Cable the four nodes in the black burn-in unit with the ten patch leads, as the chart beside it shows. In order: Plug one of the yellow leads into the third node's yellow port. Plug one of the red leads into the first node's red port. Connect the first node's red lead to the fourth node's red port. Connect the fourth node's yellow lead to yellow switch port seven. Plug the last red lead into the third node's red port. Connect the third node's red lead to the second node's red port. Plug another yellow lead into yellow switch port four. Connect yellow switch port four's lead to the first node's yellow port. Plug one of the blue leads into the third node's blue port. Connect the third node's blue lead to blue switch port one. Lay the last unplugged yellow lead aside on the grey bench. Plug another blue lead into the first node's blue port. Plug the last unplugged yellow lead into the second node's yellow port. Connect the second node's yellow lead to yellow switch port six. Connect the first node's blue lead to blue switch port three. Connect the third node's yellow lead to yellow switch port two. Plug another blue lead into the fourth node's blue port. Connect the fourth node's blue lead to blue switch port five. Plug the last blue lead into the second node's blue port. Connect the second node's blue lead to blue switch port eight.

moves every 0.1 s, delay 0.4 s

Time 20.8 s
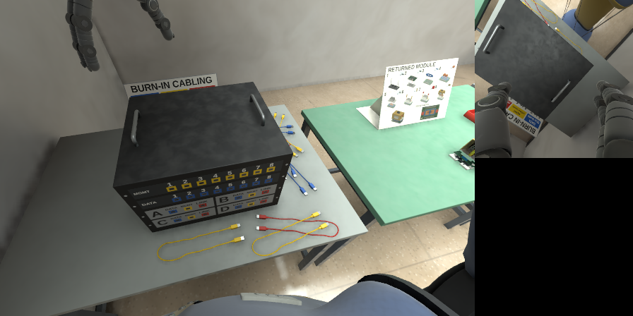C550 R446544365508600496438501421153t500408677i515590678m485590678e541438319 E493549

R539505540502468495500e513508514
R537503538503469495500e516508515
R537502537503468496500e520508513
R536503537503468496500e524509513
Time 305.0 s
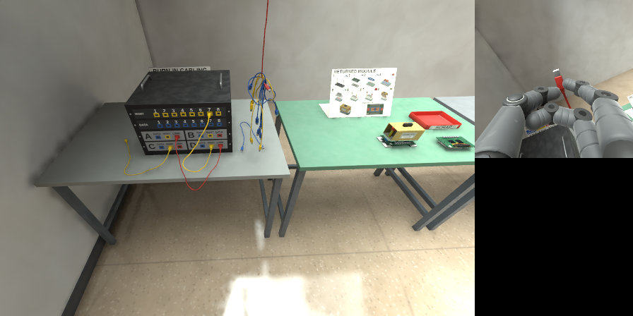C543 R521453469501517599588546491000t500500669i515525679m485476620e609464327 E497543

R498477498e500483503
R499479498e501483503
R499478498e501482502
R499479498e501483503
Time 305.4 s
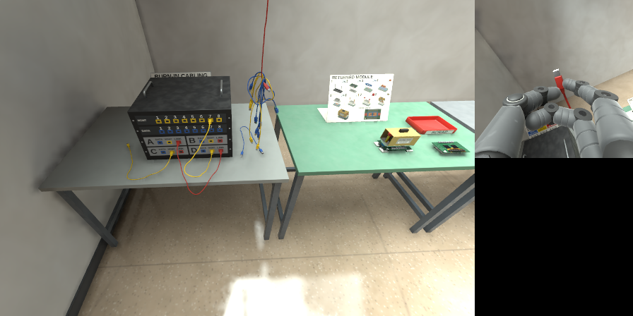C543 R521451469501517598588546491000t500500669i515525679m485476620e609464327 E497543

R498478498e501483503
R498477498e501482503
R498477498e501482503
R498477498e501482503
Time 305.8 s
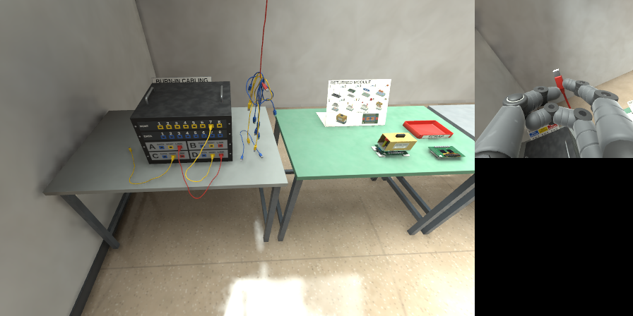C543 R521451469501517599588546491000t500500669i515525679m485476620e609464326 E497543

R498478498e501482503
R498477497e501482502
R498478497e501483502
R498480498e501484503
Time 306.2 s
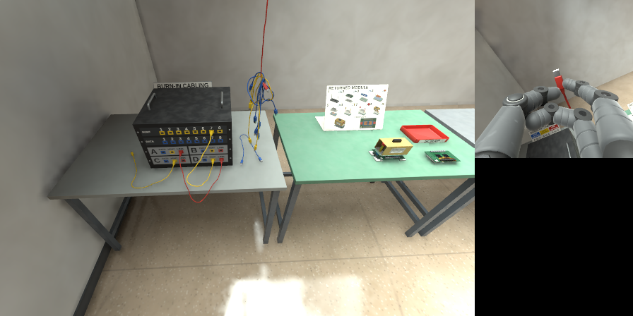C543 R521451469501517598588546491000t500500669i515525679m485476620e609464326 E497543

R498483498e503485504
R498489498e503490503
hold
R499498498500500500500
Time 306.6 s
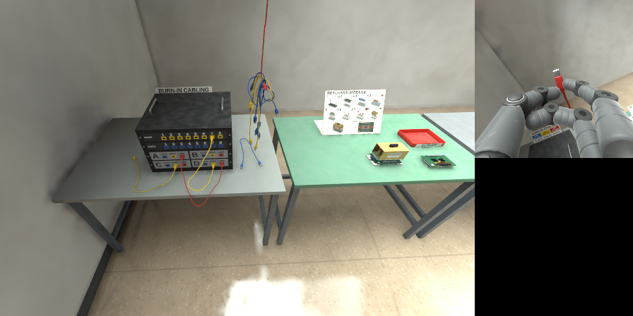C543 R521451469501517599588546491000t500500669i515525679m485476620e609464326 E497543

hold
hold
hold
R497497497
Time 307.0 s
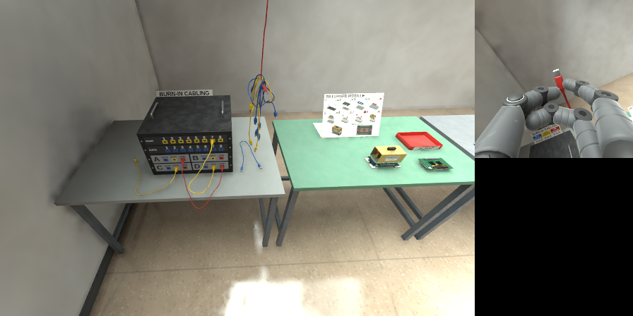C543 R521453469501517598588546491000t500500669i515525679m485476620e609463327 E497543

R497493499501500500500
R497489501
R497485503501500500500
R497483504
R497482504
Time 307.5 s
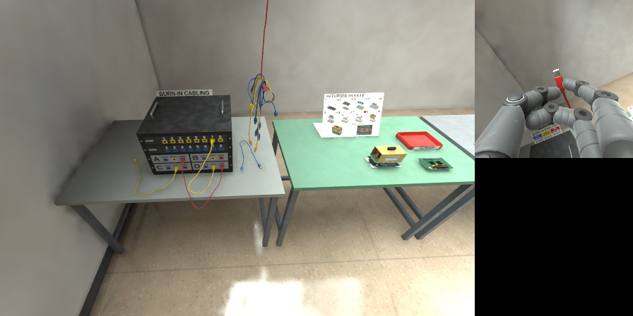C543 R521453469501517598588546491000t500500669i515525679m485476620e609463326 E497543

R497483504
R497481504501500500500
R497478505502500500500
R497475506503500500500
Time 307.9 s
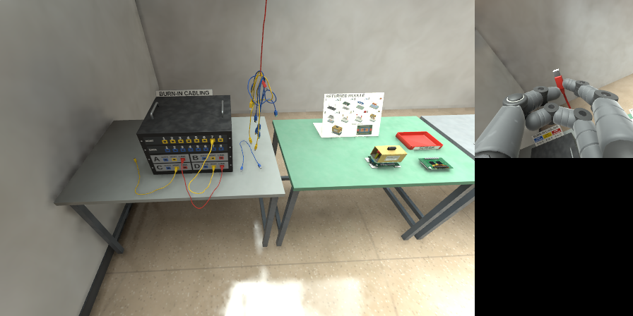C543 R521448471501516599588547492000t500500669i515525679m485476620e607462327 E497543

R496472508503500500500
R495469509503501500500
R495469509503501500500
R495470509503500500500
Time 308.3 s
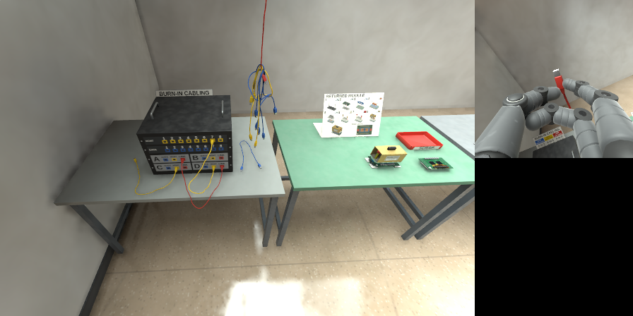C543 R520441474501516599588547492000t500500669i515525679m485476620e603461327 E497543

R497472508503500500500
R498477506503500500500
R498481504503500500500
R497483503
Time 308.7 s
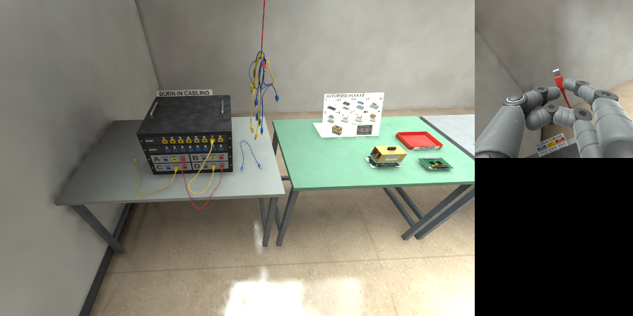C543 R519429479501512599588547493000t500500669i515525679m485476620e595458328 E497543

R497483503502500500500
R496484503
R496485502
R497487501
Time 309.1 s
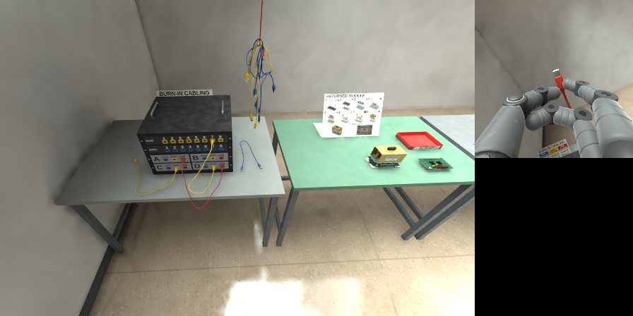C543 R519420483501509600588548495000t500500669i515525679m485476620e590456328 E497543

R497490500
hold
R499497498
hold
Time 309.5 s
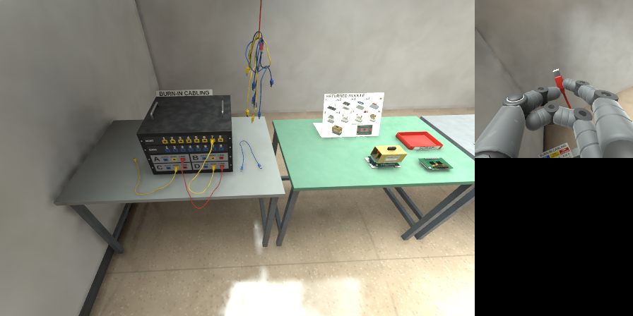C543 R518414485501508600588548495000t500500669i515525679m485476620e585455329 E497543

hold
hold
hold
hold
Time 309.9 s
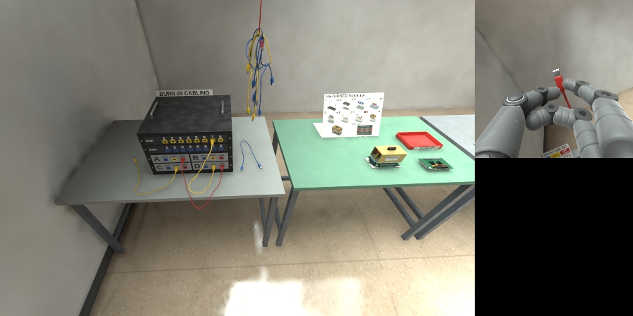C543 R518411486501508600588548495000t500500669i515525679m485476620e583455329 E497543

hold
B501502501
B504506502
B509512503
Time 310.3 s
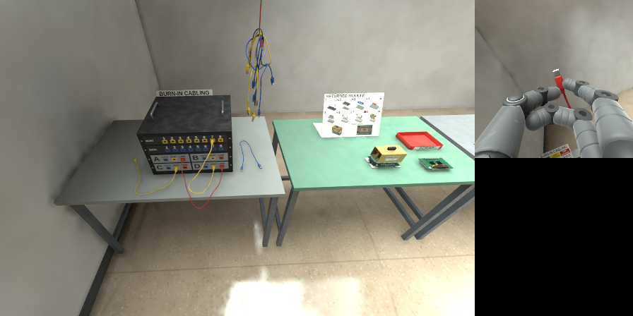C543 R518411486501508600588548495000t500500669i515525679m485476620e583455329 E497543

B514517504
B518521505
B521526507
B525531509
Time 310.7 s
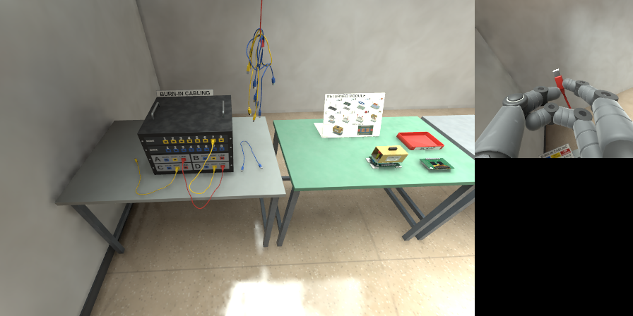C543 R518411486501508600587548495000t500500669i515525679m485476620e582455329 E497543

B528535509
B531539510
B535543512
B537545513
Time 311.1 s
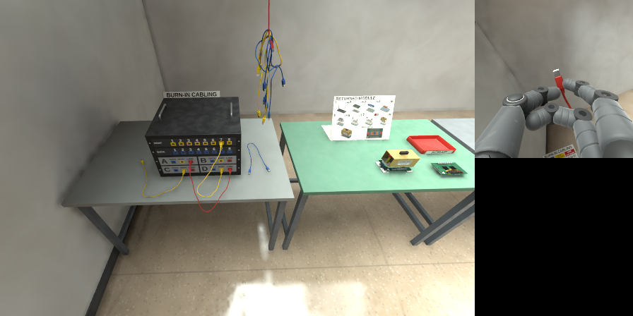C543 R517412487501508600588548495000t500500669i515525679m485476620e579455331 E497543

B540550514
B542552514
B544555515
B545556515
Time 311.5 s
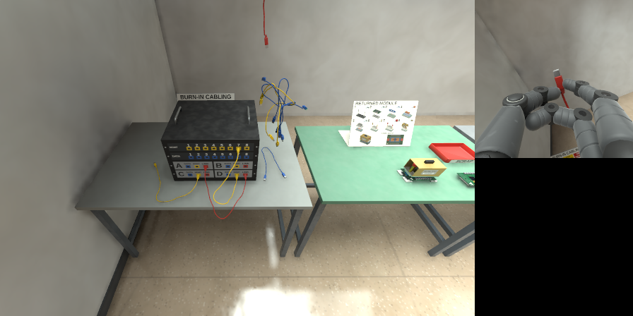C543 R518411486501508600588548496000t500500669i515525679m485476620e582455329 E497543

B545556515
B547558516
B547558516
B546558516
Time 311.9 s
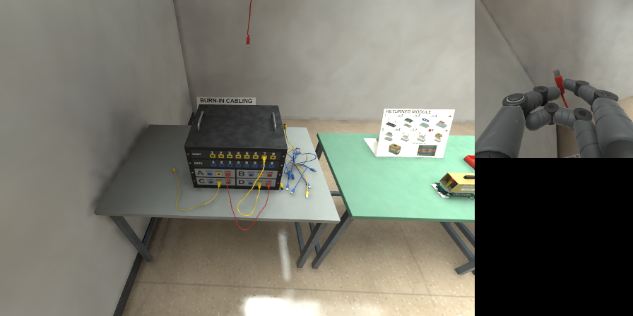C543 R518411486501508600588548495000t500500669i515525679m485476620e582455329 E497543

B546558515
B546557515
B545556515
B543553515
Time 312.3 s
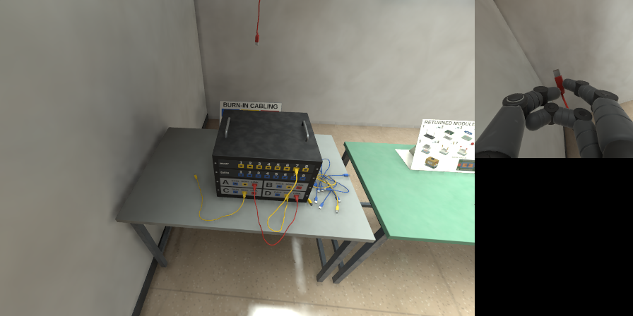C543 R518411486501508600588548495000t500500669i515525679m485476620e583455329 E497543

B541551514
R500498497 B538548513
B536545512
B533541511
